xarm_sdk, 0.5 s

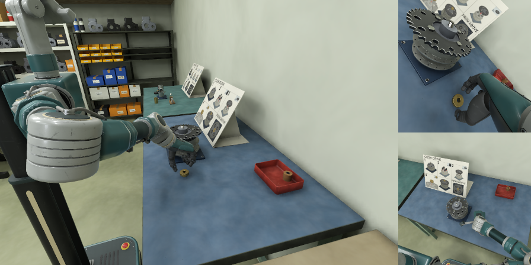R 446 -168 46, 1 0 -100, 95 32 0, 47, tips 15 16 124, 24 77 126, 6 78 125, -10 40 66, -21 39 59. Base. Camera 309 -816 480, 28 87 -41, 95 -32 -3
arm.set_servo_cartesian([446.0, -168.3, 45.6, 179.7, 0.4, 108.4])
arm.set_gripper_position(414)
arm.move_thumb(15.0, 15.8, 124.5)
arm.move_index(23.5, 77.2, 125.5)
arm.move_middle(6.1, 77.9, 125.1)
arm.move_ring(-9.8, 40.3, 66.1)
arm.move_little(-21.0, 39.3, 59.2)
base.move(0.0, 0.0, 0.0)

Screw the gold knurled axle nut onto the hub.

arm.set_servo_cartesian([451.4, -168.1, 30.5, 179.7, 0.4, 108.3])
arm.set_gripper_position(416)
arm.move_thumb(15.1, 15.6, 124.5)
arm.move_index(23.5, 77.3, 125.5)
arm.move_middle(6.1, 78.1, 125.1)
arm.move_ring(-9.8, 40.4, 65.7)
arm.move_little(-20.7, 39.3, 59.2)
base.move(-0.1, -0.1, 0.0)
